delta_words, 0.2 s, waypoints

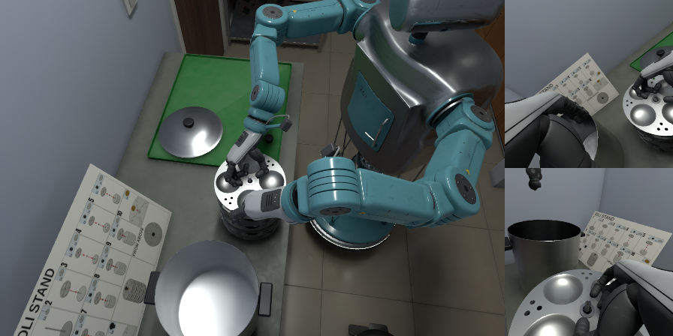R -23 782 426, 23 84 -50, -91 0 -42, 21, tips 17 22 106, 17 73 108, 7 43 74. L 22 620 260, 12 99 8, 99 -11 -11, 96, tips 15 12 123, 21 -106 124, 4 -106 125. Base. Camera 989, -2 86 52, 100 2 0

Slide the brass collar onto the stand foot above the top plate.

R left 9 up 9 away 19 open 1t501500500i500500500m500500500 L right 0 B500500500
